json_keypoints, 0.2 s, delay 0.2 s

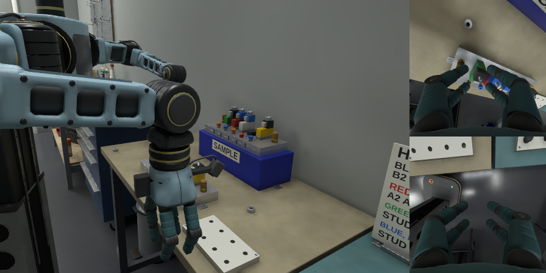R 296 -404 991, 0 0 -100, 27 -96 0, 32, tips 19 -24 131, 19 24 131, -19 24 131, -19 -24 131. L 363 201 979, -3 -16 -99, 71 -69 9, 31, tips 19 23 131, 19 -23 131, -19 -22 131, -19 22 131. Base. Camera 264 -788 1288, 20 93 -30, 98 -21 2
{"right": {"points": [295.9, -403.7, 1110.9, 289.0, -378.7, 990.9, 303.3, -428.4, 990.8], "thumb": [19.0, -23.9, 130.7], "index": [18.6, 24.0, 131.2], "middle": [-18.6, 23.9, 130.7], "ring": [-18.6, -23.9, 130.8]}, "left": {"points": [365.9, 219.5, 1097.3, 380.7, 183.4, 981.1, 344.6, 218.5, 976.6], "thumb": [18.7, 23.3, 130.9], "index": [18.6, -23.4, 130.9], "middle": [-18.6, -22.3, 130.9], "ring": [-18.6, 22.5, 131.0]}, "base": [0.0, 0.0, 0.000]}

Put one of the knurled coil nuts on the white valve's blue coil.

{"right": {"points": [296.3, -403.5, 1110.8, 289.5, -378.7, 990.8, 303.6, -428.1, 990.8], "thumb": [19.0, -24.0, 130.6], "index": [18.6, 23.6, 131.1], "middle": [-18.6, 23.5, 130.6], "ring": [-18.6, -24.0, 130.8]}, "left": {"points": [407.2, 285.8, 1032.4, 425.5, 239.4, 920.4, 376.7, 251.1, 918.8], "index": [18.6, -23.6, 131.3], "middle": [-18.6, -22.1, 130.8], "ring": [-18.6, 22.0, 130.5]}}
